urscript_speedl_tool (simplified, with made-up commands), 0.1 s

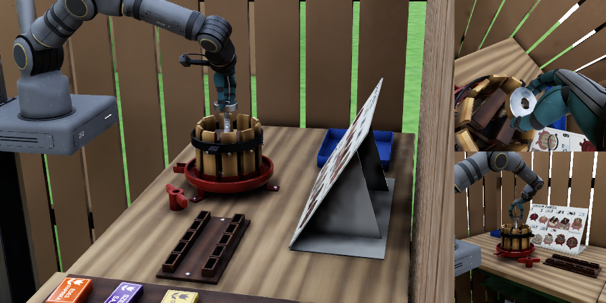R -21 445 1553, 1 100 2, 27 -2 96, 51, tips 13 6 104, 20 69 105, 5 69 105. Base. Camera 670, -1 35 94, 100 4 0

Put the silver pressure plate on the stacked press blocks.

speedl(in_tool([-0.009, 0.024, 0.009, -0.03, -0.14, -0.01]), a=5)
rq_move(142)
set_thumb([0.000, 0.000, 0.000])
set_index([0.000, 0.000, 0.000])
set_middle([0.000, 0.000, 0.000])
set_base([0.000, 0.000, 0.00])
